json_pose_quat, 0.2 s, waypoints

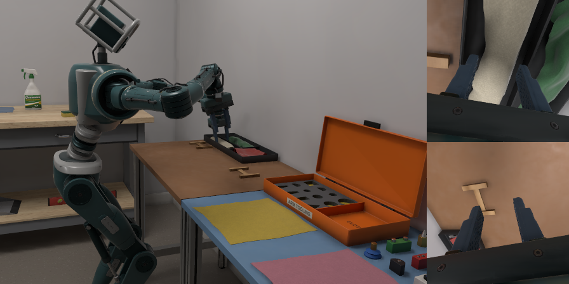R 419 -298 222, 26 0 -97, -97 1 -26, 41. L 667 252 42, 19 0 -98, 98 0 19, 51. Base. Camera -225 -1730 526, 38 90 -23, 92 -39 3
{"right": {"position": [0.419, -0.298, 0.222], "rotation": [0.094, -0.698, 0.704, -0.092], "gripper": 0.041}, "left": {"position": [0.667, 0.252, 0.042], "rotation": [0.067, 0.705, 0.703, 0.066], "gripper": 0.051}, "base": [0.000, 0.000, 0.000]}

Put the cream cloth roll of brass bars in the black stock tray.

{"right": {"position": [0.420, -0.298, 0.222], "rotation": [0.097, -0.697, 0.704, -0.092]}, "left": {"position": [0.665, 0.251, 0.054], "rotation": [0.067, 0.705, 0.703, 0.069]}, "base": [0.001, 0.000, 0.000]}
